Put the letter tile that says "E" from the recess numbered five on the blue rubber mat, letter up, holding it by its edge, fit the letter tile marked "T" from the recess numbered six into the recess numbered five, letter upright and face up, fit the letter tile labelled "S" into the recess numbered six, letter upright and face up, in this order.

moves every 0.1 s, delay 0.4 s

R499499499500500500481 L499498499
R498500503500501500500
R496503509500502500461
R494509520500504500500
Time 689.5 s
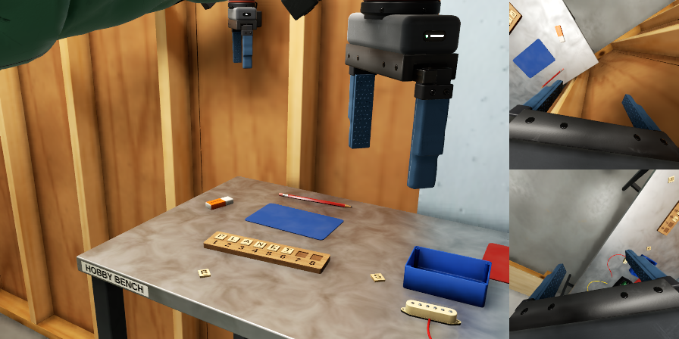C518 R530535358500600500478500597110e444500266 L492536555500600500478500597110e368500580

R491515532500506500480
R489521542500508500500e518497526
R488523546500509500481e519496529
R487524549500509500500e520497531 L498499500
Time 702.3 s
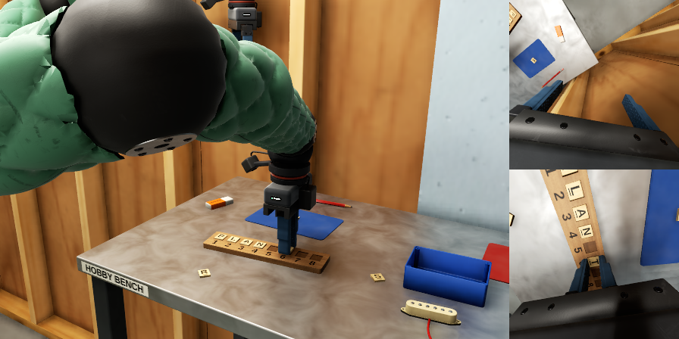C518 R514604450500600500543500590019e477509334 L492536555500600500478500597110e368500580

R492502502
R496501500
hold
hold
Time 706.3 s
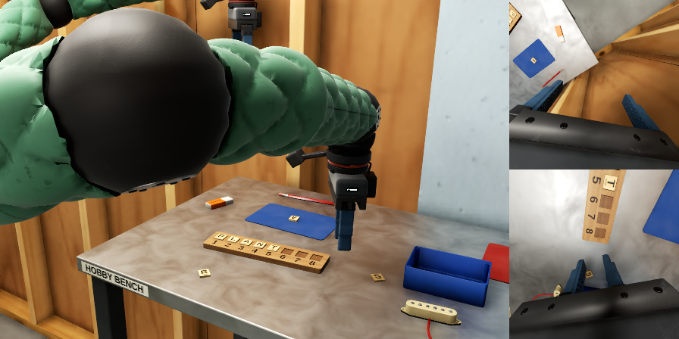C518 R538596437499600500501500600032e478514327 L492536555500600500478500597110e368500580

R500504498
R499500499
hold
hold
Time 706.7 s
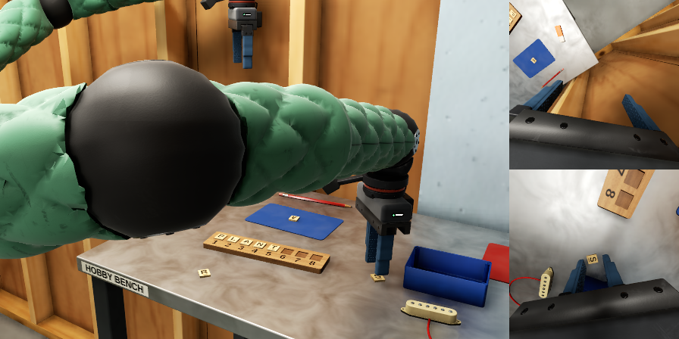C518 R550604431499600500484500599032e480521327 L492536555500600500478500597110e368500580

hold
hold
hold
R499499498500501500500
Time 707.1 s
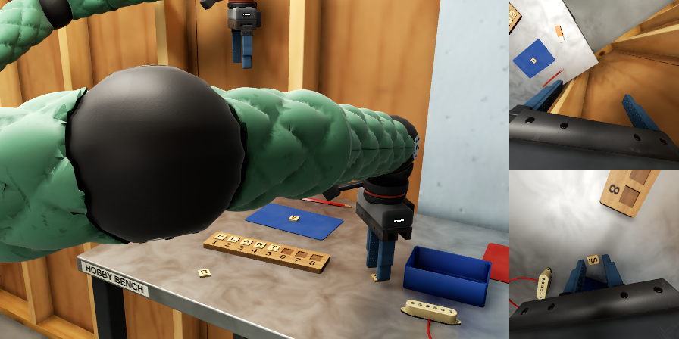C518 R550605431500600500483500599032e480522327 L492536555500600500478500597110e368500580

R499501497500502500500
R499502497
R499503498
hold
R499501499
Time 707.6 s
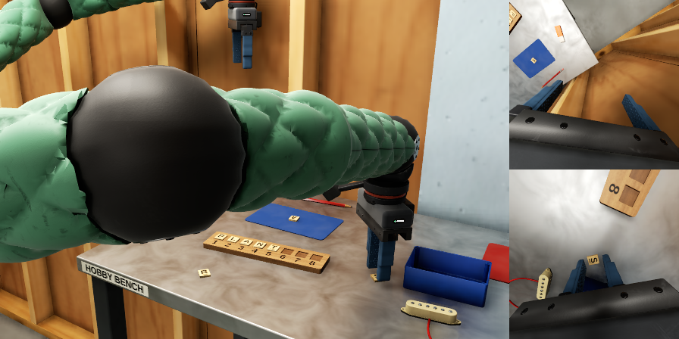C518 R550605431500600500484500599032e480522327 L492536555500600500478500597110e368500580

R499499499501500500468
hold
R499498499500500500500
R499499499
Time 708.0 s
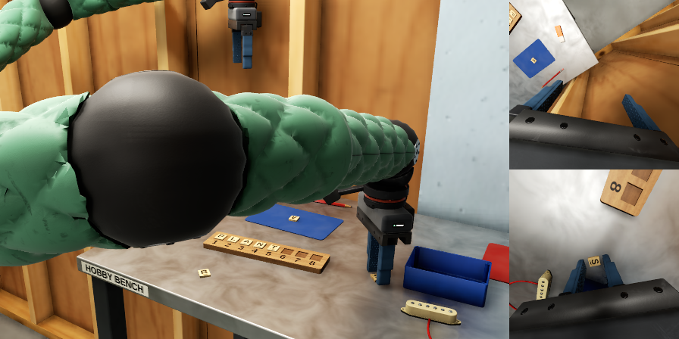C518 R550607430500600500485501599032e480523327 L492536555500600500478500597110e368500580

hold
hold
hold
R499495499
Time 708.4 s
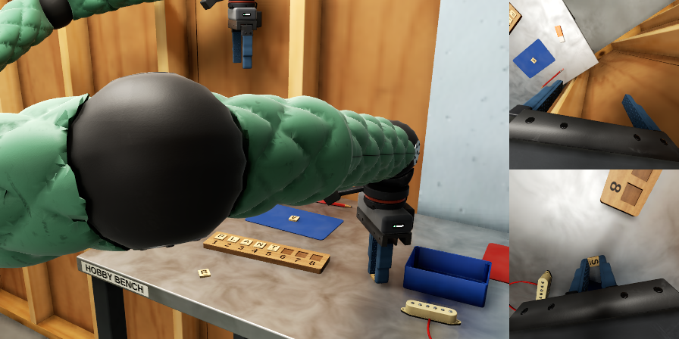C518 R550607430500600500485500599019e480523327 L492536555500600500478500597110e368500580

R499491499
R497487500500503500500
R493484502500506500500
R481480508500511500500
R468479515500516500500
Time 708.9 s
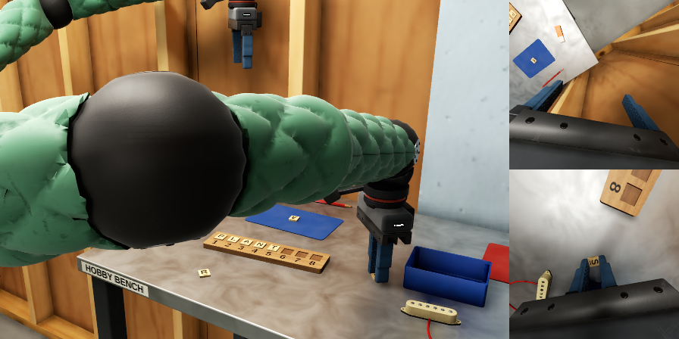C518 R550606430500600500485500599019e480523327 L492536555500600500478500597110e368500580

R456483522500519500500e497484512
R451490524500519500500e498486515
R449498525500520500500e499489517
R451504524500520501500e500493519
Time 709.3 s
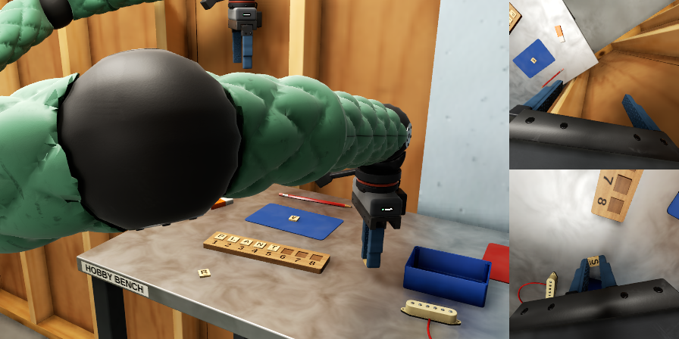C518 R545600433500600500497500600019e479519327 L492536555500600500478500597110e368500580

R460510520501517501500e501497519
R470513515501514500500e503503517
R481513508500509500500e504508513
R491510503500504500500e504509510
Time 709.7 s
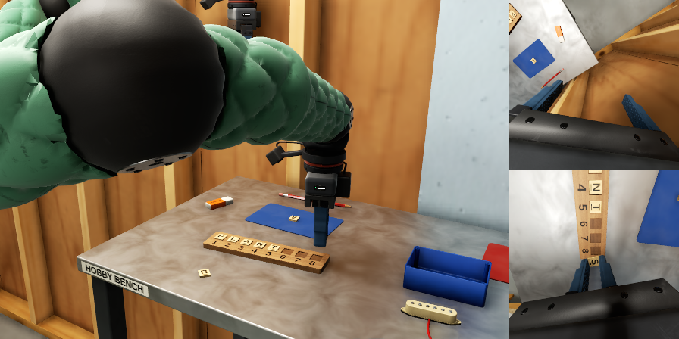C518 R525597444501600499525501597019e477510329 L492536555500600500478500597110e368500580

R497505500
hold
hold
hold
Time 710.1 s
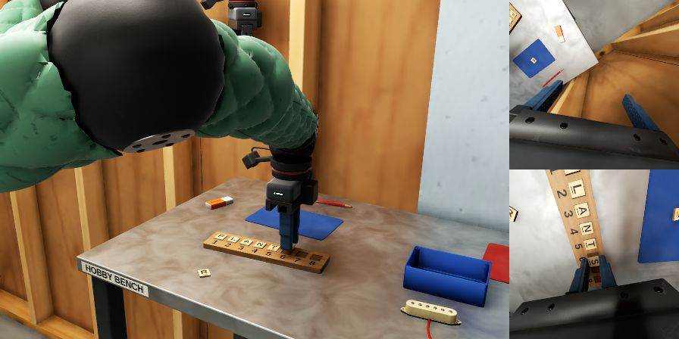C518 R514603449500600499541501591019e477508334 L492536555500600500478500597110e369500580

hold
hold
hold
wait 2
R499499498
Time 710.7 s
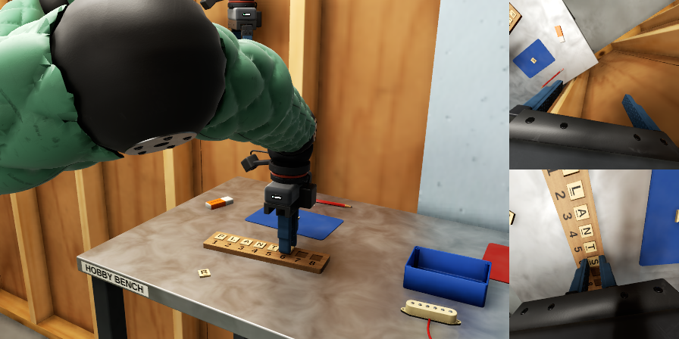C518 R514604450500600500541500591019e477509334 L492536555500600500478500597110e368500580

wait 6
R499499499500501500500
R499500499
R499501499
R499501499
R499501499
hold
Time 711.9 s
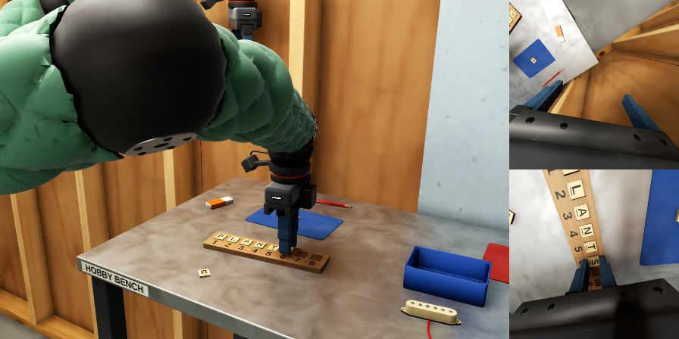C518 R514604449500600500542500591019e477509334 L492536555500600500478500597110e368500580

hold
hold
hold
hold
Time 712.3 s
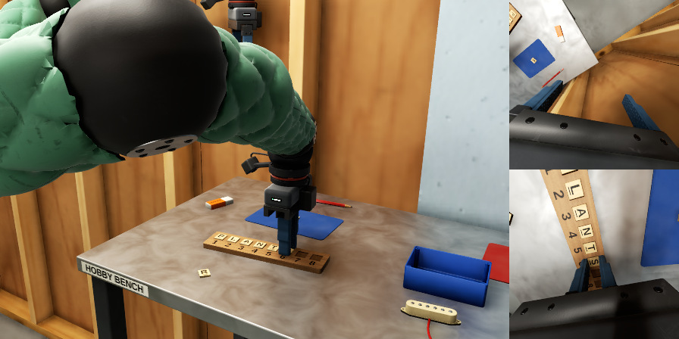C518 R514605449500600500542500591019e477509334 L492536555500600500478500597110e368500580

hold
R499499499500500500513
R499498499
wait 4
R499495498
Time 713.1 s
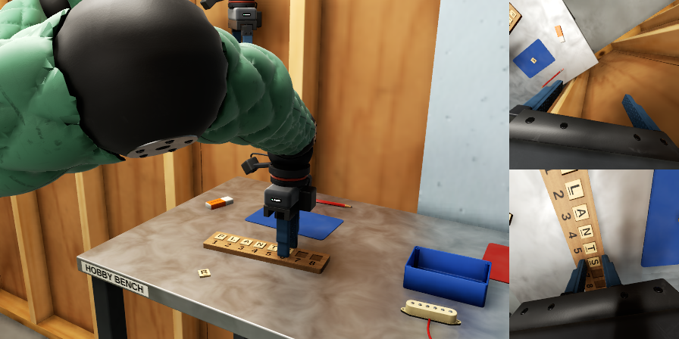C518 R514605450500600499542501591032e477509334 L492536555500600500478500597110e368500580

R499491498
R500486499
R500482499
R499470499
R499459499e495487503
R499455499e495486503
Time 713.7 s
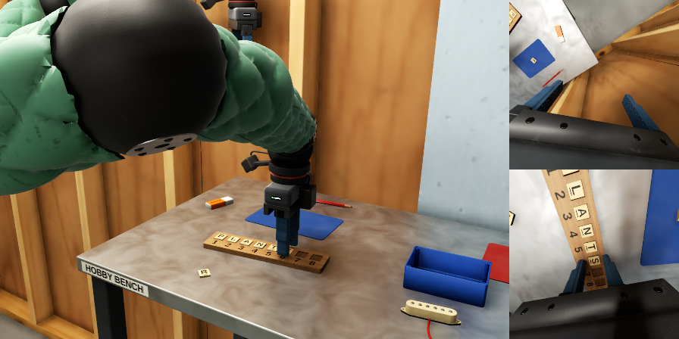C518 R514603449500600499542500591032e477509334 L492536555500600500478500597110e368500580

R499461499e496489504
R499472499e498495505
R499482499
R499492499
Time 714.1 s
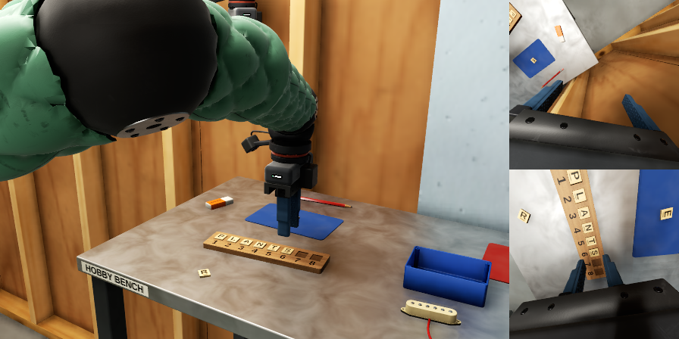C518 R514592449500600500542500591032e475504333 L492536555500600500478500597110e368500580

hold
hold
hold
R499498499
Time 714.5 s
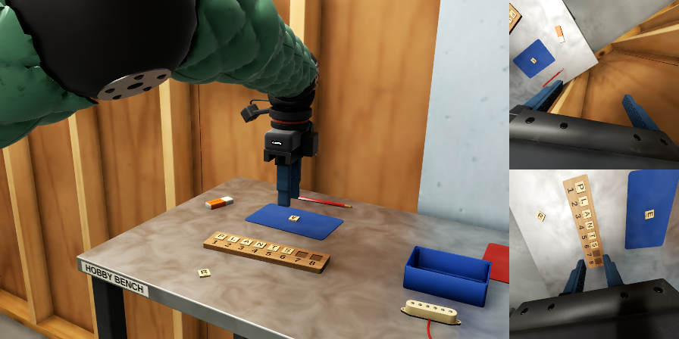C518 R514580449500600500542500591032e472499332 L492536555500600500478500597110e368500580

hold
hold
hold
hold
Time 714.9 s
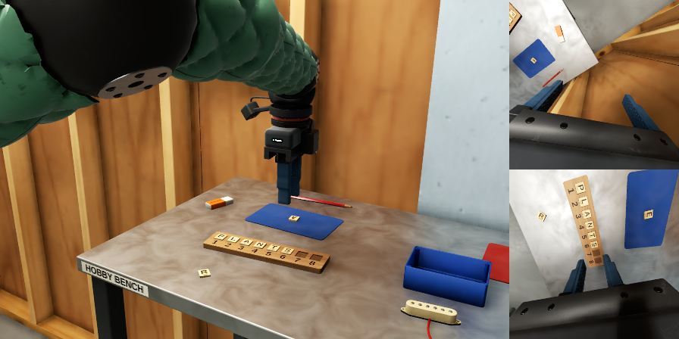C518 R514580449500600499542500591032e472498332 L492536555500600500478500597110e368500580

hold
hold
hold
hold
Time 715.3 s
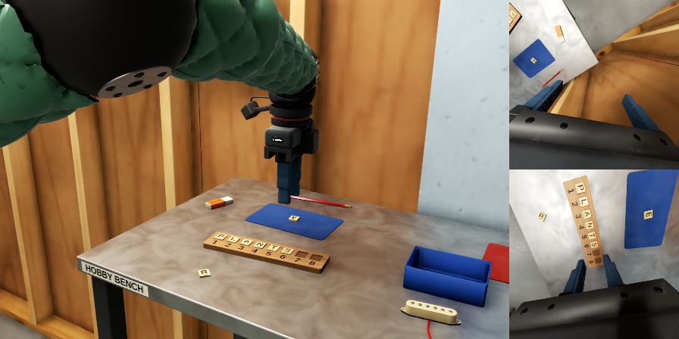C518 R514580450500600499542500591032e472498332 L492536555500600500478500597110e368500580

done
